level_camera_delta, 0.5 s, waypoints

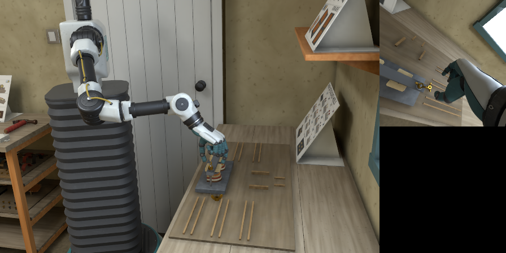R 62 530 1189, -1 100 0, 96 1 -30, 32, tips 14 14 124, 15 79 125, 7 43 74, -10 40 66, -21 39 60. Base. Camera 1486, -1 32 95, 100 4 0

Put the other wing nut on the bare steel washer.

R507590479500455499499t500500500i501500500m500500500r500500500l501500499 B500500500
